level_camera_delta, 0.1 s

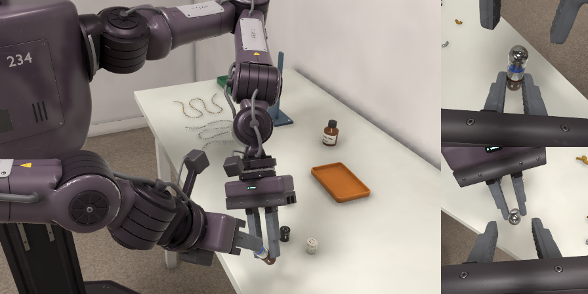R 34 469 480, 60 65 46, 78 -34 -53, 42. L 80 523 516, 12 79 -60, -82 41 39, 19. Camera 594, 0 53 85, 100 -1 0

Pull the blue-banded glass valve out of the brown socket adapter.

R514514510500500500500 L500500500500500500481
